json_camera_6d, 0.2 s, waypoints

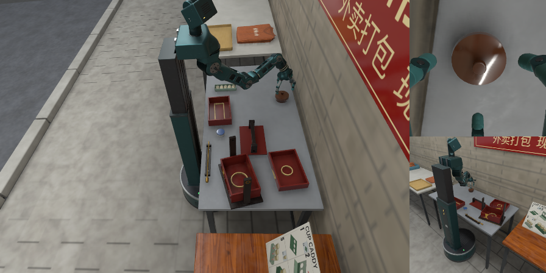R 553 -345 1847, 9 65 75, -96 -13 23, 115, tips 0 -66 153, 57 33 153, -57 33 152. Base. Camera 2121, -10 -65 -75
{"arm": {"position": [0.553, -0.345, 1.847], "rotation": [-0.248, 0.748, -0.616, -0.964, -0.130, 0.231], "gripper": 0.115, "thumb": [0.000, -0.066, 0.153], "index": [0.057, 0.033, 0.153], "middle": [-0.057, 0.033, 0.152]}, "base": [0.000, 0.000, 0.000]}

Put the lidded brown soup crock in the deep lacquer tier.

{"arm": {"position": [0.556, -0.329, 1.853], "rotation": [-0.256, 0.750, -0.610, -0.961, -0.129, 0.245], "gripper": 0.105, "thumb": [0.000, -0.060, 0.153], "index": [0.053, 0.031, 0.153], "middle": [-0.053, 0.031, 0.152]}, "base": [0.000, 0.000, 0.000]}
